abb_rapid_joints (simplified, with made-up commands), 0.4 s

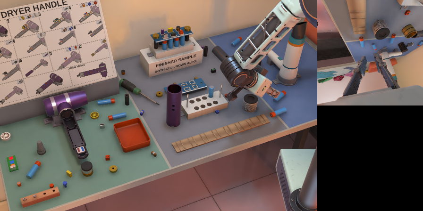R joints -10 45 39 123 -84 75 -18, 446 110 118, 46 -57 -68, 78 62 1, 29. Torso joints 345. Base. Camera -702 495 1125, 73 0 -68, 0 -100 0
MoveAbsJ [-9.7,45.4,39.2,123.2,-84.2,75.2,-18.5], v10, fine, tool0;
g_MoveTo 28.9;
Set_torso [345.0];
Set_base [0.0,0.0,0.0];

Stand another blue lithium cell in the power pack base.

MoveAbsJ [-9.8,54.0,34.7,117.5,-82.1,73.7,-12.4], v200, fine, tool0;
